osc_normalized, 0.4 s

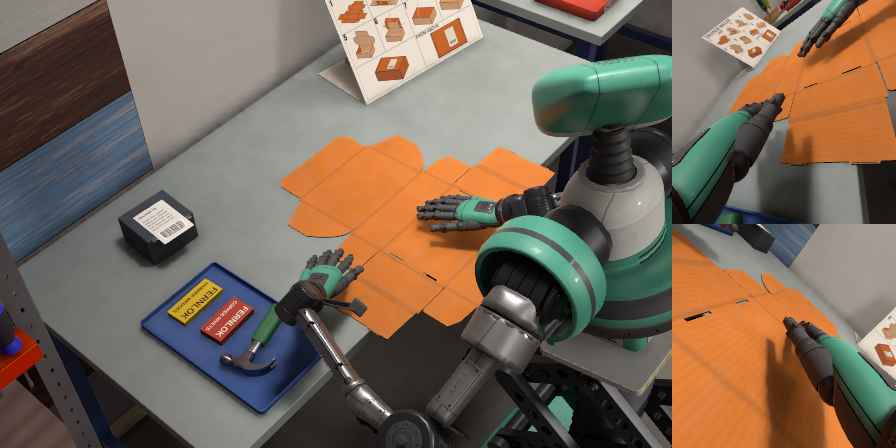R 387 -65 768, 27 8 -96, 94 20 28, 30, tips 55 104 74, 27 144 97, 4 153 102, -18 145 97, -40 123 85. L 455 249 809, 6 -22 -97, -46 86 -22, 28, tips 56 -104 74, 26 -141 100, 4 -153 102, -18 -145 98, -40 -123 85. Base. Camera -350 1028 2140, 50 -50 -70, -75 -66 -6

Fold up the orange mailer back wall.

[-0.003, 0.261, -0.189, 0.027, -0.214, 0.054, 0.39, 0.000, 0.000, 0.000, 0.000, 0.000, 0.000, 0.000, 0.000, 0.000, 0.000, 0.000, 0.000, 0.000, 0.000, 0.000, 0.065, 0.052, -0.023, -0.125, -0.120, -0.211, 0.42, 0.000, 0.000, 0.000, 0.000, 0.000, 0.000, 0.000, 0.000, 0.000, 0.000, 0.000, 0.000, 0.000, 0.000, 0.000, 0.000, 0.000, 0.000]
